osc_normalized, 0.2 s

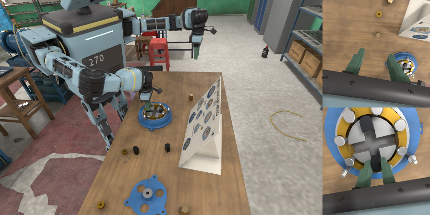R 332 58 77, 0 0 -100, 50 -87 -1, 21. L 460 378 318, -1 0 -100, 38 -93 0, 50. Base. Camera 971 -531 745, -53 58 -62, 77 63 -6

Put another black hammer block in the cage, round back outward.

[0.001, 0.001, -0.030, 0.000, 0.000, 0.000, 0.99, 0.000, 0.000, 0.000, 0.000, 0.000, 0.000, 0.09, 0.000, 0.000, 0.000]
